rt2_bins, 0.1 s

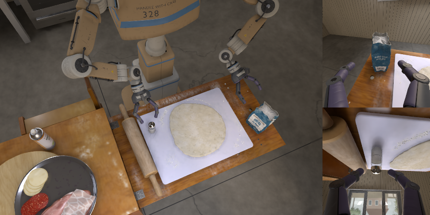R 435 -212 106, 75 4 -66, -5 100 0, 58, tips 0 -38 146, 0 36 147. L 528 307 154, 86 28 -43, 30 -95 -1, 104, tips 0 61 146, 0 -60 147. Camera 902 -367 1232, -40 19 -90, 38 92 2

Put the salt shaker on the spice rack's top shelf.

0 133 128 121 130 128 130 153 128 126 129 128 133 129 128 128 128 128 128 128 44 128 128 128 128 128 128
